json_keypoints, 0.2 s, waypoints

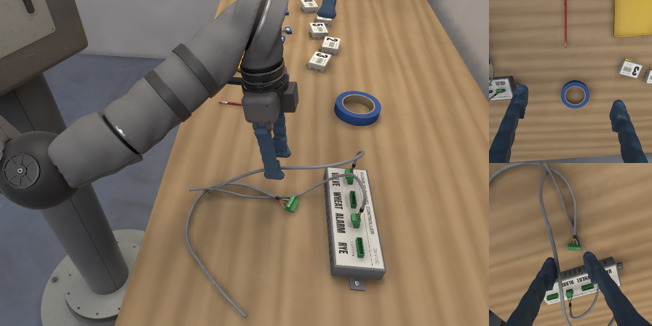R 583 110 976, 19 4 -98, -24 97 0, 40. L 533 431 1138, 0 0 -100, -18 98 0, 124. Camera 759 -313 1443, -34 60 -72, 86 51 1
{"right": {"points": [559.9, 105.0, 1093.8, 590.3, 81.2, 976.3, 575.6, 139.6, 976.1]}, "left": {"points": [532.5, 431.1, 1257.9, 519.4, 502.0, 1138.0, 546.0, 360.5, 1137.9]}}

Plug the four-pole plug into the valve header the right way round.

{"right": {"points": [559.7, 104.8, 1101.2, 589.0, 80.8, 983.4, 574.3, 139.2, 983.3]}}
